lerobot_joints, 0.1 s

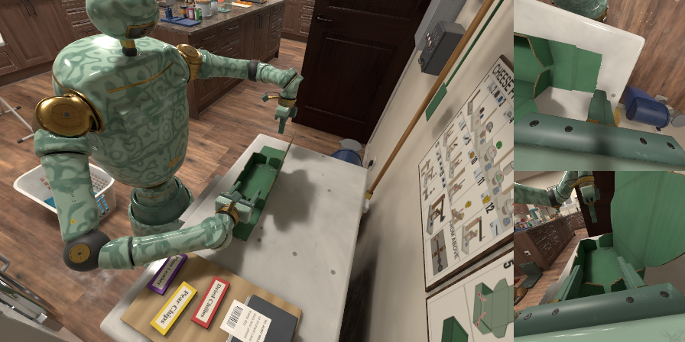R joints 51 37 -58 91 148 -56 110, 486 -22 67, -2 99 -14, 100 2 1, 63. L joints 72 58 -55 108 128 -130 94, 472 313 99, -1 -4 -100, -5 100 -4, 0. Torso joints 282. Base. Camera 696 -494 656, -26 67 -70, 90 42 7
{"right_j1.pos": 50.8, "right_j2.pos": 36.8, "right_j3.pos": -58.0, "right_j4.pos": 91.0, "right_j5.pos": 147.8, "right_j6.pos": -55.8, "right_j7.pos": 109.7, "right_grip.pos": 57, "left_j1.pos": 71.9, "left_j2.pos": 58.0, "left_j3.pos": -54.8, "left_j4.pos": 107.7, "left_j5.pos": 128.2, "left_j6.pos": -130.1, "left_j7.pos": 94.3, "left_grip.pos": 0, "t1.pos": 281.5, "forward.pos": 0.0, "left.pos": 0.0, "turn_left.pos": 0.0}

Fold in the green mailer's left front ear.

{"right_j1.pos": 50.6, "right_j2.pos": 36.5, "right_j3.pos": -58.3, "right_j4.pos": 90.1, "right_j5.pos": 147.8, "right_j6.pos": -56.0, "right_j7.pos": 109.8, "right_grip.pos": 57, "left_j1.pos": 70.9, "left_j2.pos": 55.5, "left_j3.pos": -53.1, "left_j4.pos": 110.5, "left_j5.pos": 132.7, "left_j6.pos": -126.0, "left_j7.pos": 99.0, "left_grip.pos": 0, "t1.pos": 282.0, "forward.pos": -0.1, "left.pos": 0.0, "turn_left.pos": 0.0}
